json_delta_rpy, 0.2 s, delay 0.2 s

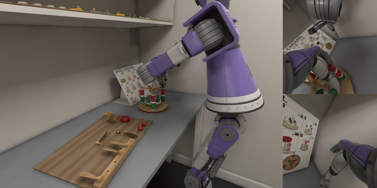R 490 -399 172, 27 -32 -91, 59 -69 42, 96, tips 15 -12 123, 21 106 124, 4 106 125, -13 107 122. L 383 -165 158, 1 -3 -100, -78 62 -3, 29, tips 16 -24 124, 23 -68 125, 6 -69 125, -10 -42 58. Base. Camera -135 899 501, 53 -78 -33, -84 -54 -4

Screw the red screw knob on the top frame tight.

{"left": {"position": {"x": -0.4, "y": 0.6, "z": 0.4}, "rotation": {"roll": 0.1, "pitch": 0.2, "yaw": 7.8}, "grip": 0.31, "middle": {"middle_x": 0.0, "middle_y": -0.9, "middle_z": 0.0}, "ring": {"ring_x": 0.0, "ring_y": 0.4, "ring_z": 1.1}}}
